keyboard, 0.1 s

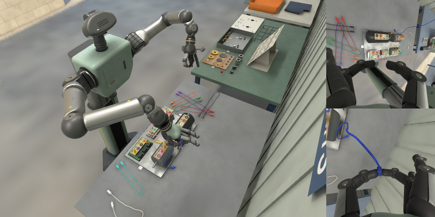R 61 879 535, 49 87 -9, 87 -49 -1, 4, tips 0 -14 128, 23 79 144, 0 8 131, -23 77 145. L 130 833 1074, -9 82 -56, -53 -52 -68, 22, tips 0 21 129, 23 -103 129, 0 -19 130, -23 -100 132. Base. Camera 1247, -3 75 66, 100 4 0

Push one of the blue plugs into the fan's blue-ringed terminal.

R> r24 i1 l3 x4 thumb 0 -2 2 index 0 -1 0 middle 0 3 2
